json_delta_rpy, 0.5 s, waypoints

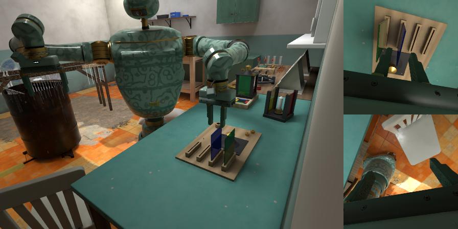R 403 -395 293, 0 0 -100, 0 -100 0, 110. L 588 186 168, 2 2 -100, -73 -68 -2, 34. Base. Camera 1161 -57 477, -90 14 -41, 17 98 -6

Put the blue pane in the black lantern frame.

{"right": {"position": {"x": -0.1, "y": 0.2, "z": 0.0}}, "left": {"position": {"x": 1.1, "y": 1.2, "z": -43.5}, "rotation": {"roll": 0.1, "pitch": -0.5, "yaw": 0.5}}, "base": {"forward": 0.1, "left": -0.2, "turn_left": 0.0}}
